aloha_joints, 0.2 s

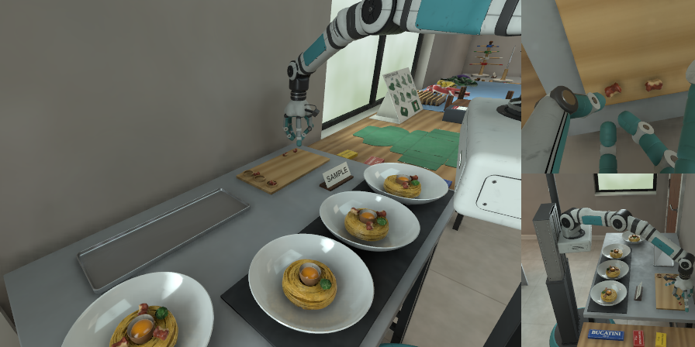R joints 32 75 44 0 60 -46, 674 -387 73, 0 0 -100, 97 23 0, 21, tips 0 -18 147, 113 -36 129, 11 15 147, -11 15 147, -113 -37 129. Torso joints 829. Base. Camera 201 557 456, 51 -73 -46, -83 -56 -3
[0.565, 1.318, 0.768, 0.005, 1.051, -0.799, 0.13, 0.000, -0.018, 0.147, 0.113, -0.036, 0.129, 0.011, 0.015, 0.147, -0.011, 0.015, 0.147, -0.113, -0.037, 0.129, 0.829, 0.000, 0.000, 0.000]

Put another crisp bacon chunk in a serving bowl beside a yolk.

[0.561, 1.334, 0.762, 0.005, 1.041, -0.795, 0.16, 0.000, -0.021, 0.147, 0.112, -0.037, 0.129, 0.012, 0.017, 0.147, -0.013, 0.017, 0.147, -0.113, -0.037, 0.129, 0.829, 0.000, 0.000, 0.000]
